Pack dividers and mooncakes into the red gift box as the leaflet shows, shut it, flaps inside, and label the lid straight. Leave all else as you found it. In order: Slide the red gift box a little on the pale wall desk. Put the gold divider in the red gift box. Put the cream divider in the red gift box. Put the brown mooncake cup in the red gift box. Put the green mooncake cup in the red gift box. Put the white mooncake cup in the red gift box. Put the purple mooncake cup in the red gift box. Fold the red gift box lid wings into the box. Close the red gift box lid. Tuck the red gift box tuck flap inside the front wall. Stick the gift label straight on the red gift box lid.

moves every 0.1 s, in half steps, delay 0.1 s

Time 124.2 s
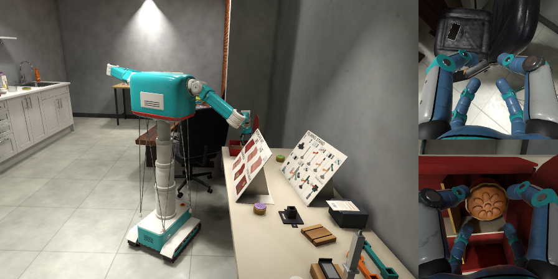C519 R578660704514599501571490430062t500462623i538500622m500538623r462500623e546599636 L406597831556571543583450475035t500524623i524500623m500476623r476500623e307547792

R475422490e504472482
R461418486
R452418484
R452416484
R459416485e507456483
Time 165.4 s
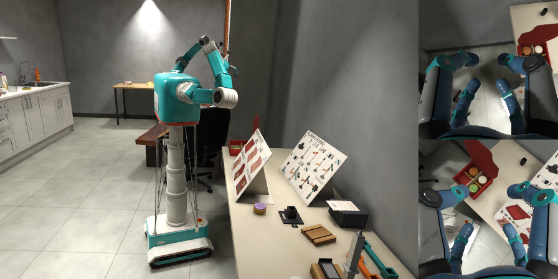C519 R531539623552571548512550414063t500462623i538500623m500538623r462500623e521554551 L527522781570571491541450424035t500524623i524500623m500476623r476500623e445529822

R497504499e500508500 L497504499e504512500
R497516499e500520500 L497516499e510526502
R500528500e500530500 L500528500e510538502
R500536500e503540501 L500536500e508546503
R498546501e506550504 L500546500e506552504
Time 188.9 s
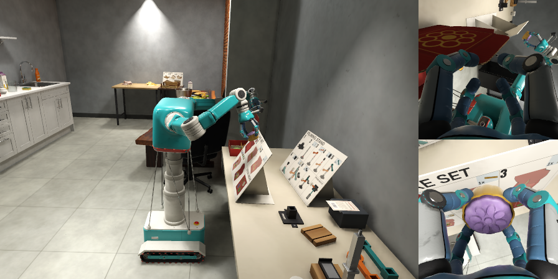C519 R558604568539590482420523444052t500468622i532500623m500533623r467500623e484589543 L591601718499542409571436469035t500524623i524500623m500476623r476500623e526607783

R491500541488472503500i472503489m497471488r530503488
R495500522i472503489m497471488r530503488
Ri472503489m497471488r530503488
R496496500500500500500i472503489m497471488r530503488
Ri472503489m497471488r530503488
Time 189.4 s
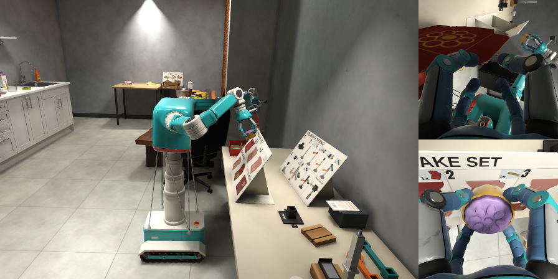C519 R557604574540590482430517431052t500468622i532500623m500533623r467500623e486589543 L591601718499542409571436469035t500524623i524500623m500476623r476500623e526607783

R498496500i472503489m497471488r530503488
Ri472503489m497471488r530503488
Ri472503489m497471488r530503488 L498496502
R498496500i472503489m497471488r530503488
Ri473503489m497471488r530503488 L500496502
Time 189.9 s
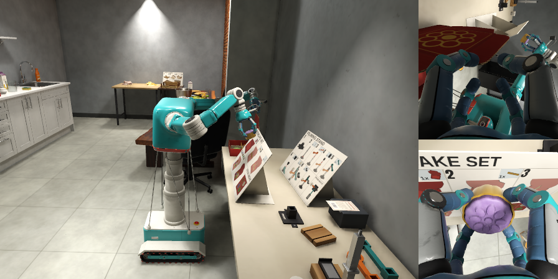C519 R557604574540590482430517431052t500468622i532500623m500533623r467500623e486589543 L591601718498542409571436469035t500524623i524500623m500476623r476500623e526607783

Ri473503489m497470488r530503488
Ri473503489m497470488r530503487
R498496502i473503489m497470488r530503487
R494498517496488502500i473503489m497470488r530503488
R492500535490474503500i473503489m497470488r530503488e509496505
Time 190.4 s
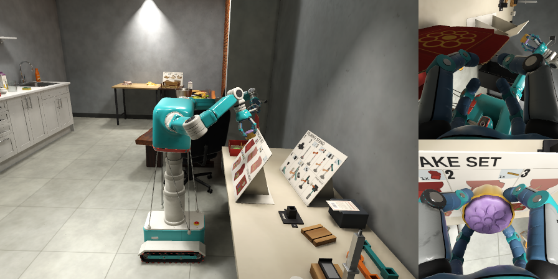C519 R557604575540590482431517430052t500468622i532500623m500533623r467500623e486589544 L591601718499542409570436469035t500524623i524500623m500476623r476500623e526607783

R488502547485468504500i473503489m497470488r530503487e511488507
R488502549485466504500i473503489m497470488r530503487e515492508
R488502549485466504500i473503489m497470488r530503487
R488502549487466505500i473503489m497470487r530503487e521498511
R490502549488466503500i473503489m497470487r530503487e517488512
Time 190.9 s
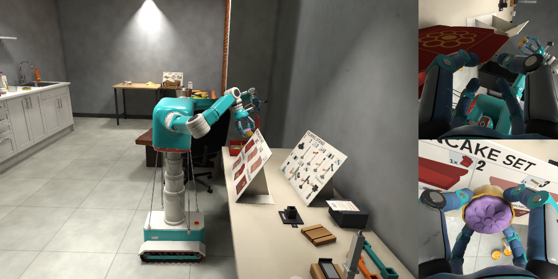C519 R554606587542589483455504411052t500468622i532500623m500533623r467500623e491588546 L591601718499542409570436469035t500524623i524500623m500476623r476500623e526607783

R490502549486466502500i473503489m497470488r530503487e521492513
R488502549485466504500i473503489m497470488r530503487e523492513
R488502547487468505500i473503489m497470487r530503487e520488515
R488502547487468505500i473503489m497470487r530503487e524490517
R488502549485466504500i473503489m497470487r530503487e528492519
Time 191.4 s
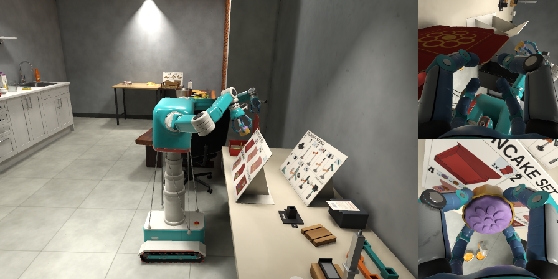C519 R552607599543589485482492402052t500468622i532500623m500533623r467500623e495585549 L591601718499542409571436469035t500524623i524500623m500476623r476500623e526607783

R488502549485466504500i473503489m497470487r530503487e524482521
R488502547487466505500i473503489m497470487r530503487e523484523
R488502547488468503500i473503489m497470487r530503487e524488521
R488504547487468505500i473503489m497470487r530503487e523484523
R486506547485466504500i473503489m497470487r530503487e525486525
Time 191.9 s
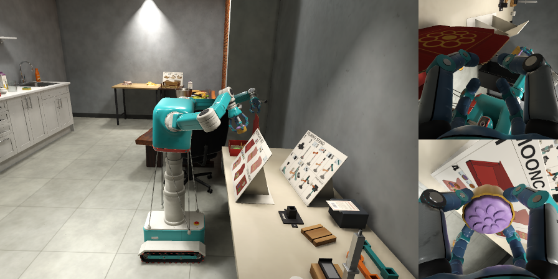C519 R550609614544589487516478404052t500468622i532500623m500533623r467500623e504581556 L591601718499542409571436469035t500524623i524500623m500476623r476500623e526607783

R484508548485466504500i473503489m497470487r530503487
R482510546485468506500i473503489m497470487r530503487e529490530
R483512544485468508500i473503489m497470487r530503487e525484529
R481512544485468508500i473503489m497470487r530503487e524486531
R479514544487468508500i473503489m497470487r530503487e528494536
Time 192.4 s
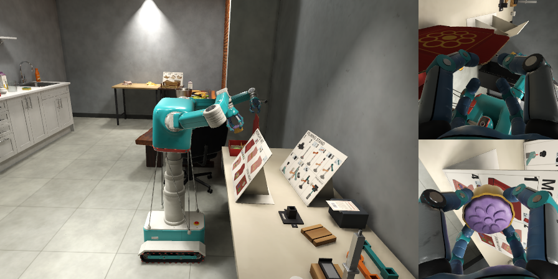C519 R546612625542590488544468416052t500468622i532500623m500533623r467500623e510578562 L591601718499542409571436469035t500524623i524500623m500476623r476500623e526607783

R478518546487468508500i473503489m497470487r530503487e528492538
R478518546485468508500i473503489m497470487r530503487e524482537
R477518544485468508500t500518493i473503489m497470487r530503487e525488541
R477518544485468508500i473503489m497470487r530503487e529496544
R477520544485468508500i473503489m497470487r530503487e531502546
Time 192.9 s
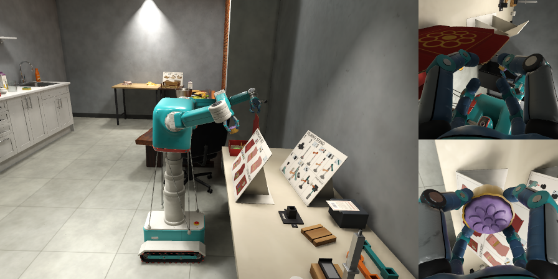C519 R541618637539591488569463438052t500468622i532500623m500533623r467500623e517575572 L591600718499542409570436469035t500524623i524500623m500476623r476500623e526607783

R477520544485468508500i473503489m497470487r530503487e524492549
R477520544485470508500i473503489m497470487r530503487e518480551
R477518544485470508500i473503489m497470487r530503487e520486553
R477518544485468508500i473503489m497470487r530503487e522496553
R479518544485468510500i473503489m497470487r530503487e524506555
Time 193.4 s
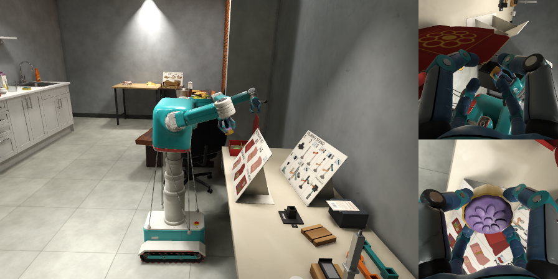C519 R535624650535593485588462470052t500468622i532500623m500533623r467500623e525573589 L591600718499542409570436469035t500524623i524500623m500476623r476500623e526607783

R479518544485468510500i473503489m497470487r530503487e521506557
R477520544485468508500i473503489m497470487r530503487e515496558
R478520546485468508500i473503489m497470487r530503487e509484560
R480520546487470508500i473503489m497470487r530503487e507490559
R490520547489470511500i473503489m497470487r530503487
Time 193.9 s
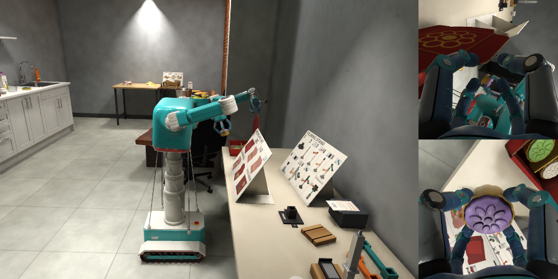C519 R529631663532593481595468503052t500468622i532500623m500533623r467500623e529572605 L591600718499542409570436469035t500524623i524500623m500476623r476500623e526607783

R500520548491468511500i473503489m497470487r530503487
R512522550495468511500i473503489m497470487r530503487
R520522553498468514500i473503489m497470487r530503487
R532524554500470516500i473504489m497470487r530503487
R542524555502470516500i473504489m497470487r530503487
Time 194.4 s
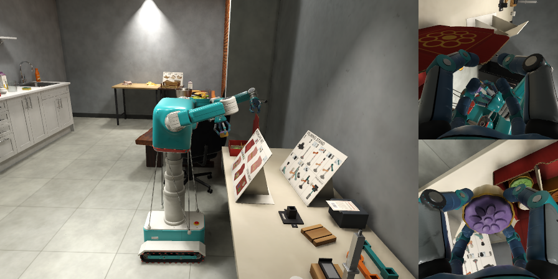C519 R532637676525595484592481533052t500468622i532500623m500533623r467500623e532579616 L591600718499542409571436469035t500524623i524500623m500476623r476500623e526607783

R551526559506470517500i473504489m497470487r530503487
R559526562508470517500i473504489m497470487r530503487
R563526562508470519500i473504489m497470487r530503487
R563526562508470519500i473504489m497470487r530503487
R563526562508470519500i473504489m497470487r530503487
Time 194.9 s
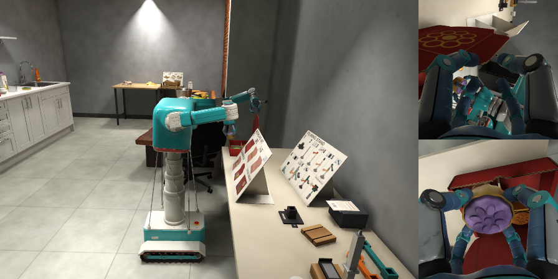C519 R548646693511599494582494557052t500468622i532500623m500533623r467500623e534590626 L591601718499542409571436469035t500524623i524500623m500476623r476500623e526607783

R561524560508472519500i473504489m497470487r530503487
R541516541507480511500i473504489m497470487r530503487
Ri473504489m497470487r530503487
Ri473504489m497470487r530503487
Ri473504489m497470487r530503487
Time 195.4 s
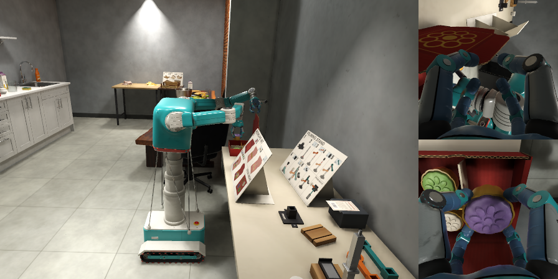C519 R558651703500600500572500570052t500468622i532500623m500533623r467500623e532596636 L591601718499542409571436469035t500524623i524500623m500476623r476500623e526607783

R500498500i473504489m497470487r530503487
R498514502i473504489m497470487r530503487
R496536503498502500500i473504489m497470487r530503487
R496548503i473504489m497470487r530503487
R498546504500502500500i473504489m496470487r530504487
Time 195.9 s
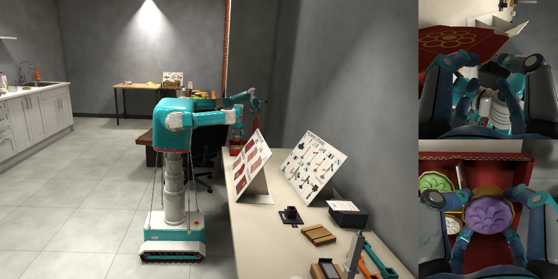C519 R558656704500600500572500569052t500468622i532500623m500533623r467500623e532599637 L591601718499542409571436469035t500524623i524500623m500476623r476500623e526607783

R498544500i473504489m496470487r530504487
R498542500i473504489m496470487r530504487
R498536502i473504489m496470487r530504487
R498526500i473504490m496470487r530504487
R498518500i473504490m496470487r530504487
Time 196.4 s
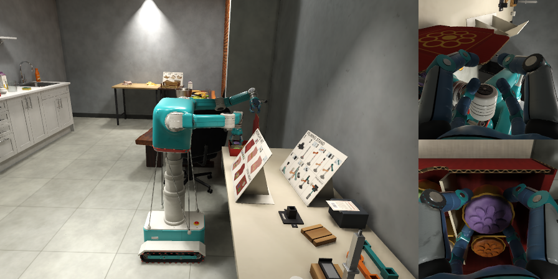C519 R558668704500600500573500569052t500468622i532500623m500533623r467500623e532605638 L591601718499542409571436469035t500524623i524500623m500476623r476500623e526607783

R498514500i473504490m496470487r530504487
R498508500i473504489m496470487r530504487
Ri473504489m496470487r530504486
Ri473504489m496470487r530504486
Ri473504489m496470487r530504487
Rt500516495i477502492m498474490r525502491 L498496500
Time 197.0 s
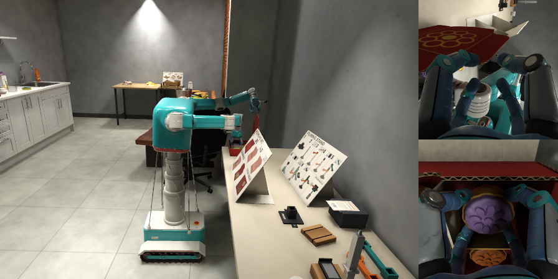C519 R558671704500600500573500569052t500468622i532500623m500533622r467500622e532607638 L591601718499542409570436469035t500524623i524500623m500476623r476500623e526607783

Rt500507498i490501497m499488497r511501497 L498474500
Rt500499500i501500500m500501500r499500500 L498450498
R498500500t500498500i502500500m500502500r498500500 L498478498500502498500
R498498500t500497500i503500500m500503500r498500500 L498532500
R500490500r498500500 L500542502
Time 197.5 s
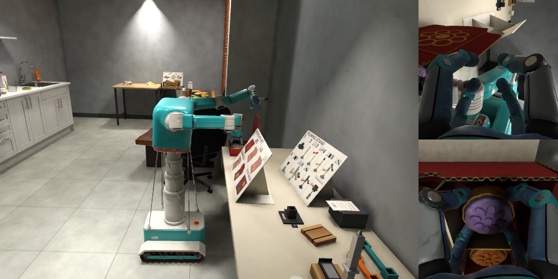C519 R558671704500600500573500569058t500465622i535500623m500536623r464500623e532607638 L591599718498542409570436468035t500524623i524500623m500476623r476500623e527605782

R498478500
R498466500
R498460500i502500500m500501500 L496496500
R498450500t500499500r499500500
R498440498 L498498500
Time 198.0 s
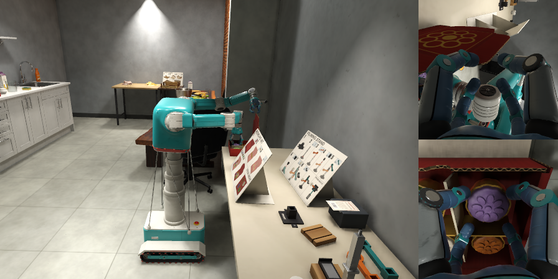C519 R558664704500600500573500569060t500464622i537500623m500537623r463500623e532603637 L591601718498542409570436469035t500524623i524500623m500476623r476500623e527607783

R498434486502504502500t500498501
R498432469503512504500
R499436443507520507500m500501501
R497442421511528509500
R497446411511532511500
